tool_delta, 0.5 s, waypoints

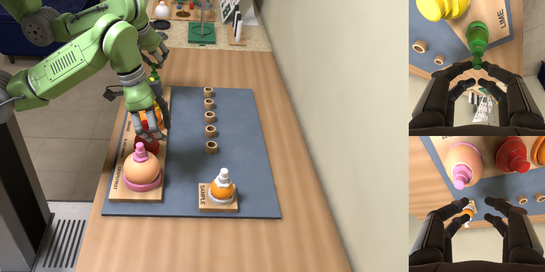R -80 563 663, 34 94 -5, 14 0 99, 28, tips 18 -21 147, 18 22 147, -18 22 147, -18 -22 147. L -126 587 1062, 22 88 42, -88 0 48, 14, tips 18 15 147, 18 -15 146, -18 -9 145, -18 10 145. Base. Camera 1604, 4 65 76, 100 -6 0

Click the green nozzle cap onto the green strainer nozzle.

R500500500t500500500i500500500m500500500r500500500 L507500514500500500486t500496499i500505498m500500500r500500500 B500500500
